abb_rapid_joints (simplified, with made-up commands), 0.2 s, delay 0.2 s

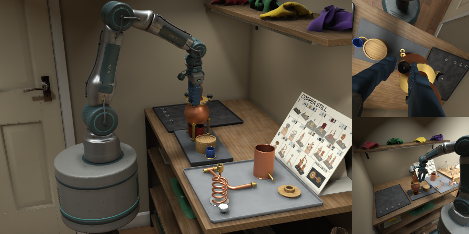R joints -12 9 112 12 58 2, 464 136 228, -1 17 -98, -7 98 18, 34. Torso joints 152. Base. Camera -52 -1567 825, 23 90 -36, 97 -26 -2
MoveAbsJ [-12.0,9.1,112.1,11.8,57.8,1.9], v10, fine, tool0;
g_MoveTo 34.4;
Set_torso [152.3];
Set_base [0.0,0.0,0.0];

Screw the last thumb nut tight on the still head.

MoveAbsJ [-12.3,10.9,109.6,10.3,63.7,-28.5], v50, fine, tool0;
Set_base [0.0,-0.1,0.0];
